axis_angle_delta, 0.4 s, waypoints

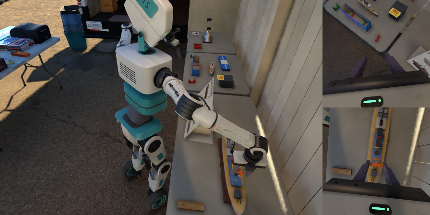R 107 -689 180, 17 16 -97, 69 -72 0, 51. L 540 271 320, 42 1 -91, 1 -100 0, 70. Base. Camera -545 -923 1016, 49 63 -61, 79 -61 0

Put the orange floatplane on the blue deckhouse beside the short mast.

right position: 0.0 0.0 -0.9; rotation: -0.43 0.90 0.03 0.6; gripper: 4.6
left position: 0.0 0.1 0.0
base: -0.1 0.0 0.0
